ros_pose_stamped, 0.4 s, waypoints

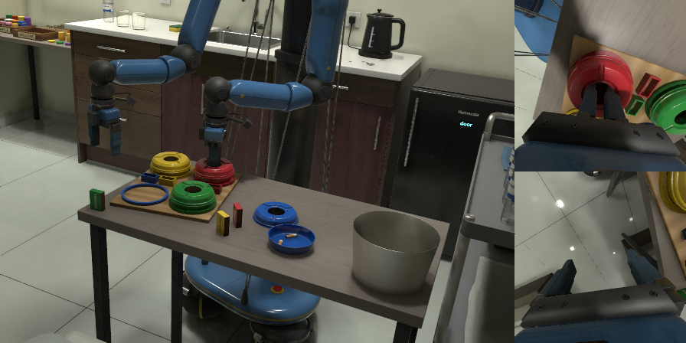R 539 -214 67, 0 0 -100, 0 100 0, 94. L 371 83 55, 0 0 -100, 83 56 0, 17. Base. Camera 1424 1099 653, -72 -58 -38, -65 76 7
right_pose: {position: {x: 0.5395, y: -0.2142, z: 0.0668}, orientation: {x: 0.000, y: -1.000, z: 0.000, w: 0.000}}
right_gripper: {position: 0.0940}
left_pose: {position: {x: 0.3710, y: 0.0825, z: 0.0551}, orientation: {x: -0.467, y: -0.884, z: 0.001, w: 0.001}}
left_gripper: {position: 0.0174}
base: {forward: 0.0000, left: 0.0000, turn_left: 0.000}

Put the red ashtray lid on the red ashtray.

right_pose: {position: {x: 0.5393, y: -0.2144, z: 0.0672}, orientation: {x: 0.000, y: -1.000, z: 0.000, w: 0.000}}
left_pose: {position: {x: 0.3712, y: 0.0821, z: 0.0515}, orientation: {x: -0.467, y: -0.884, z: 0.000, w: 0.000}}
left_gripper: {position: 0.0113}
base: {forward: 0.0000, left: -0.0001, turn_left: 0.000}
